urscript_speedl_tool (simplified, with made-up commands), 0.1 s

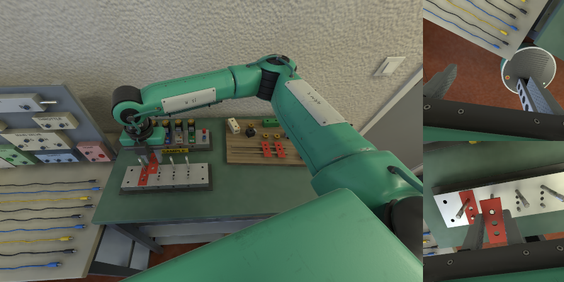R -186 437 306, 0 100 0, 100 0 5, 29. L -532 272 77, 0 100 0, 94 0 34, 110. Base. Head -20 49. Camera 561, 0 75 66, 100 0 0

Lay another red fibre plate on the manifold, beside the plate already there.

right: speedl(in_tool([0.003, 0.000, 0.003, 0.00, 0.00, 0.00]), a=5)
right: rq_move(255)
left: speedl(in_tool([0.000, 0.000, 0.000, 0.00, 0.00, 0.00]), a=5)
left: rq_move(0)
set_base([0.000, 0.000, 0.00])
set_head([0.00, 0.00])
